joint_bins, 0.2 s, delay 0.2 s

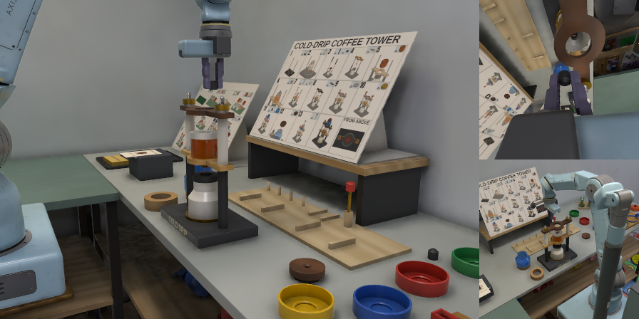R joints 19 18 24 96 -31 81 78, 526 -5 1111, 0 -1 -100, -100 6 0, 16. Torso joints 501. Camera 115 -840 1146, 48 85 -21, 87 -49 0

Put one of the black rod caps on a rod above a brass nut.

123 125 130 133 130 125 137 34 128
